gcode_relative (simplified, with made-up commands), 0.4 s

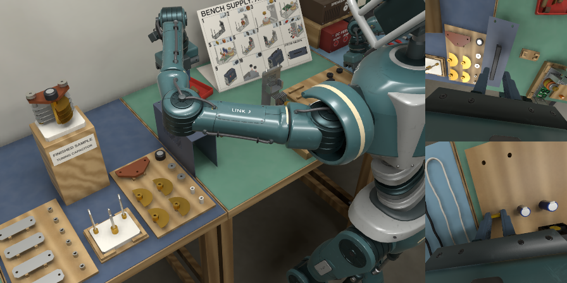R 410 -355 16, -26 0 -97, 0 100 0, 21. L 502 330 242, 0 0 -100, 0 -100 0, 30. Base. Camera -458 839 1001, 63 -40 -67, -57 -82 -4

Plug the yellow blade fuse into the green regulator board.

T1 G91 G1 X1.0 Y0.0 Z2.0 A0.0 B0.0 C0.0 S0.3
